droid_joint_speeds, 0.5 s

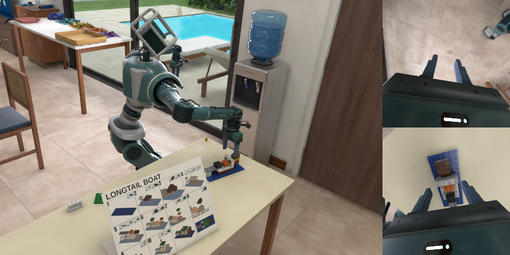R joints 65 104 -78 114 90 -76 4, 293 -500 111, 1 0 -100, 11 -99 0, 73. L joints 72 74 -66 79 84 -96 -55, 450 520 156, -1 0 -100, -86 -51 0, 41. Torso joints 325. Base. Camera -566 -1661 967, 42 78 -46, 89 -45 6

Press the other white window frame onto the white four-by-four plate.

[0.14, 0.01, -0.05, 0.01, 0.01, -0.09, 0.00, 0.34, 0.00, 0.00, 0.00, 0.00, 0.00, 0.00, 0.00, 0.62, 0.001, 0.000, 0.000, 0.000]
